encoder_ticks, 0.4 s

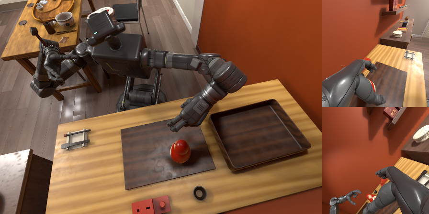R joints 91 38 -11 141 -114 79 -46, 417 -74 345, 14 99 6, 99 -14 -5, 96, tips 15 -12 123, 21 106 124, 4 106 125, -13 107 122, -28 104 102. L joints -26 117 81 62 129 -95 1, 535 400 273, -18 -46 -87, -94 35 1, 80, tips 15 0 124, 24 -94 125, 6 -94 125, -10 -40 66, -22 -40 59. Torso joints 81. Base. Camera 825 419 795, -52 -14 -85, -18 98 -5
3085,2476,1921,3653,753,2942,1526,96,15,-12,123,21,106,124,4,106,125,-13,107,122,-28,104,102,1747,3375,2971,2750,3519,970,2058,80,15,0,124,24,-94,125,6,-94,125,-10,-40,66,-22,-40,59,81,0,0,2048

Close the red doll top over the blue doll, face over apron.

done
